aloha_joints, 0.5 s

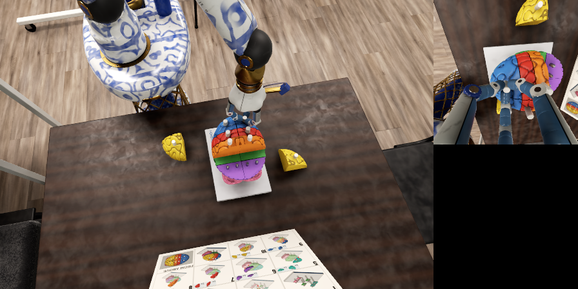R joints -36 29 7 110 -8 40 88, 396 289 939, 4 0 -100, 77 -64 3, 7, tips 0 -10 146, 11 6 146, -11 5 145. Torso joints 573. Base. Camera 709 138 1566, -38 8 -92, 27 96 -3
[-0.632, 0.508, 0.117, 1.918, -0.138, 0.693, 1.535, 0.05, 0.000, -0.010, 0.146, 0.011, 0.006, 0.146, -0.011, 0.005, 0.145, 0.573, 0.000, 0.000, 0.000]

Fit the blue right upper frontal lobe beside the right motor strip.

[-0.632, 0.501, 0.118, 1.917, -0.137, 0.700, 1.534, 0.09, 0.000, -0.013, 0.146, 0.012, 0.007, 0.146, -0.014, 0.007, 0.145, 0.573, 0.000, 0.000, 0.000]
